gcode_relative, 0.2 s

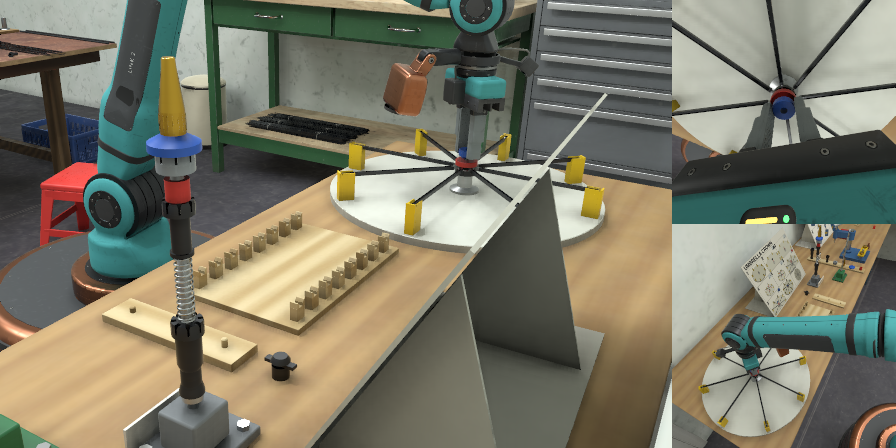R 701 287 76, 0 0 -100, 92 -40 0, 27. Camera 1351 -613 403, -67 63 -39, 68 73 2

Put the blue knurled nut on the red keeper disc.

G91 G1 X-0.2 Y0.3 Z-0.1 A0.0 B0.0 C0.0 S42.2
